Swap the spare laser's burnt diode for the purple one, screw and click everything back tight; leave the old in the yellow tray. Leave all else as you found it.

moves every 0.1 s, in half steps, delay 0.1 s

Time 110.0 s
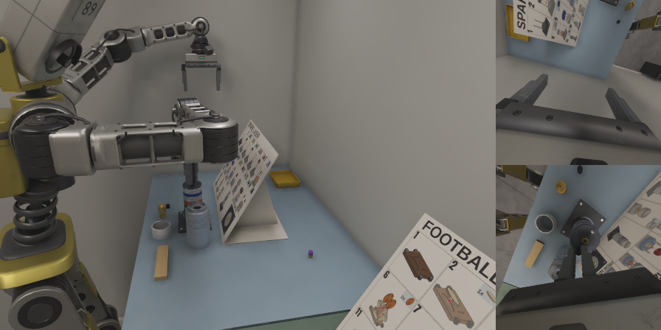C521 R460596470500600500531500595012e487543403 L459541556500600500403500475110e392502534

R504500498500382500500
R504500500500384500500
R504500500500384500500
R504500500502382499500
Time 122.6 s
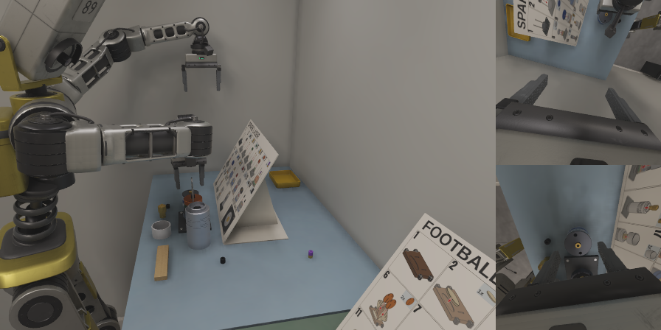C521 R453609502500600500593500537071e471549432 L459541556500600500403500475110e392501534

R525416457500504500500
R532430445500504500500 L500502496500500500460
R541440428498506501500 L501512477500500500460
R550448415498506501500 L501526454500500500460
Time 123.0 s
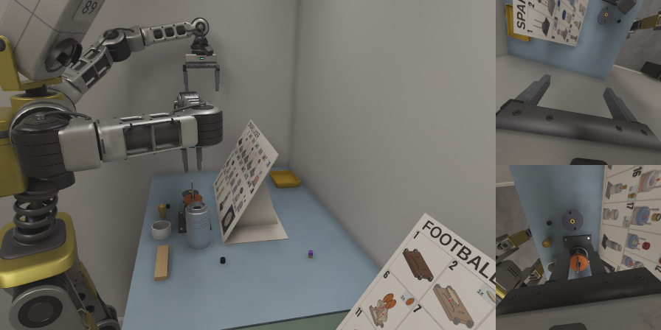C521 R459592490500600500594500533032e480540421 L459542554500600500403500475071e391501534

R559452406498506501500 L500542428500502500460
R562454404498506501500 L502556406500502500462e481506512
R567456404500506500500 L502562397500502500500e491510509
R570458406 L501564395498502501500
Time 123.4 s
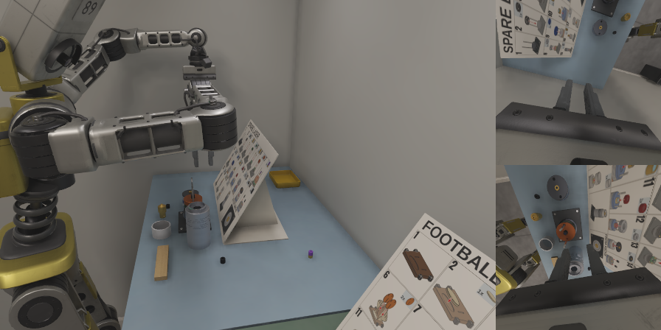C521 R471583472500600501595500530032e486537405 L459552538500600501403500476023e387501536

R574462409498504501500 L503562394498502501500
R575468415498506501500 L503562394
R578474421498506501500 L501562395499502498500
R581478426498506501500 L501564395499504498500e534496475
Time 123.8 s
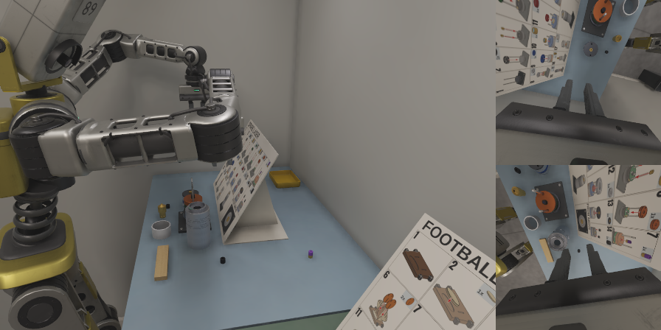C521 R487575453500600501597500526032e488535384 L459565515500600501403500478023e390502535

R580484433 L501564395
R580492442499504498500e493494456 L501564395498502501500
R583500452499506498500 L502566397498502501500
R586506457 L502568402
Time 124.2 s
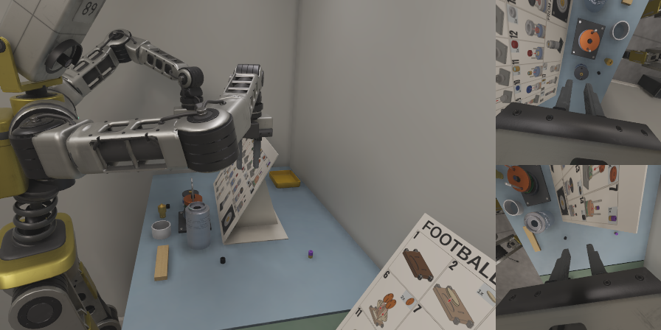C521 R506572438500600500598500522032e487534370 L459581490500600500402500480023e402502526

R583514465500504500500 L501568416500502500500
R583518472 L502566436
R584526483499504498500 L502568465499502498500e536522474
R583534490 L501568488e525524487
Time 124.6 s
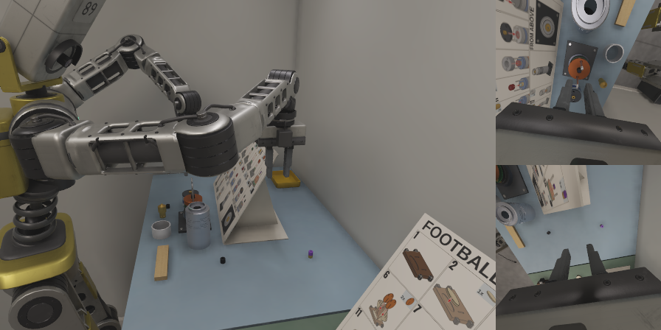C521 R523575431499600500598501520032e487535370 L459594476500600501402500481023e411506519

R573544498 L500556500e518524495
R562556501 L499538503
R551576503 L500518500
R542594503
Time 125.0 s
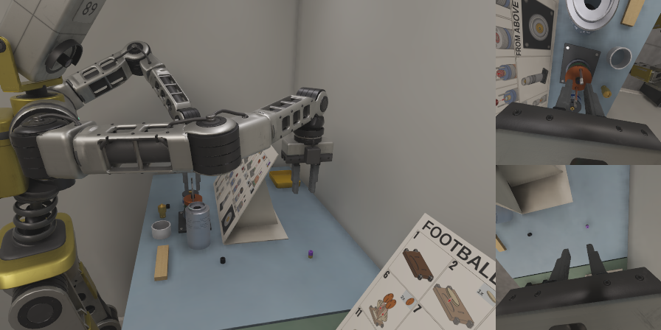C521 R539589430499600500598501519032e489540379 L459605475500600500402500481023e416511517

R532610501
R522620502
R513618502
R506604503
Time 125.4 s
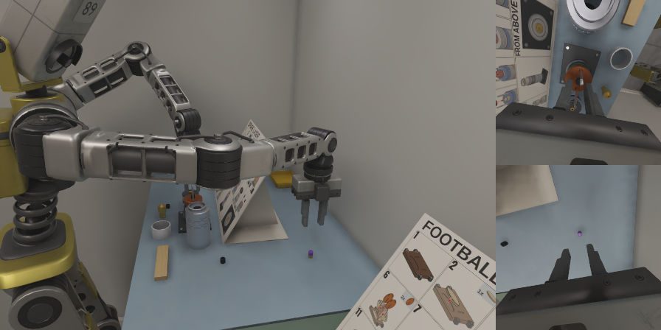C521 R544610430499600500598501519032e489548384 L459605475500600500402500481023e416511517

R502576504
R501546502
R500520500
hold
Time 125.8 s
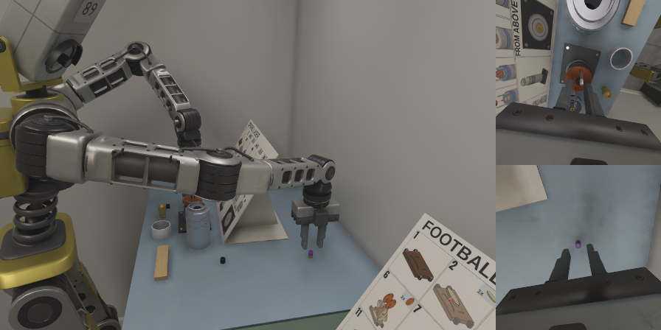C521 R545625430500600500598500519032e487556388 L459605475500600500402500481023e416511517

hold
hold
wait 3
R499510503 L500512500
R498520505 L499522498
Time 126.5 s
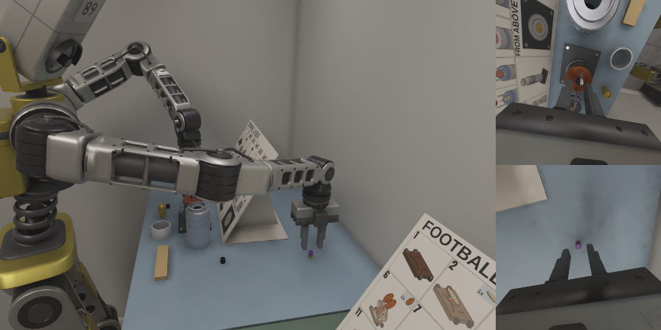C521 R545625430500600500598500519032e487557388 L459606475500600500402500481023e416511517

R500526504 L501526497
R501524502 L500522500
R500516500 L500514500
hold
